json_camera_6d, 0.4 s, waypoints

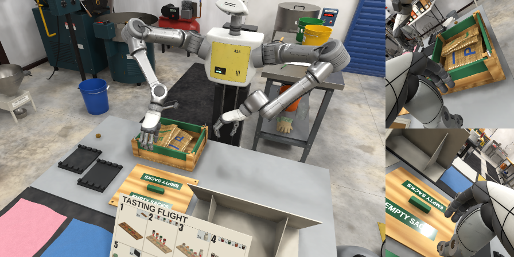R -180 69 1158, -6 85 52, -32 48 -82, 44, tips 14 21 134, 25 81 135, 7 81 136, -12 82 132. L 158 20 1248, -11 80 59, 99 7 9, 50, tips 13 -18 134, 25 -84 135, 7 -83 135, -11 -84 131. Base. Camera 918, 2 -80 -60
{"right": {"position": [-0.180, 0.069, 1.158], "rotation": [0.947, 0.211, -0.242, -0.316, 0.478, -0.820], "gripper": 0.044, "thumb": [0.014, 0.021, 0.134], "index": [0.025, 0.081, 0.135], "middle": [0.007, 0.081, 0.136], "ring": [-0.012, 0.082, 0.132]}, "left": {"position": [0.158, 0.020, 1.248], "rotation": [-0.029, -0.600, 0.800, 0.994, 0.069, 0.087], "gripper": 0.050, "thumb": [0.013, -0.018, 0.134], "index": [0.025, -0.084, 0.135], "middle": [0.007, -0.083, 0.135], "ring": [-0.011, -0.084, 0.131]}, "base": [0.000, 0.000, 0.000]}

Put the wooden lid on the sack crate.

{"right": {"position": [-0.164, 0.173, 1.081], "rotation": [0.949, 0.205, -0.240, -0.315, 0.564, -0.763], "gripper": 0.044, "thumb": [0.014, 0.020, 0.134], "index": [0.025, 0.081, 0.136], "middle": [0.007, 0.081, 0.135], "ring": [-0.012, 0.082, 0.132]}, "left": {"position": [0.158, 0.020, 1.248], "rotation": [-0.028, -0.600, 0.799, 0.994, 0.069, 0.087], "gripper": 0.050, "thumb": [0.013, -0.017, 0.134], "index": [0.025, -0.084, 0.135], "middle": [0.007, -0.083, 0.135], "ring": [-0.011, -0.084, 0.131]}, "base": [0.000, 0.000, 0.000]}
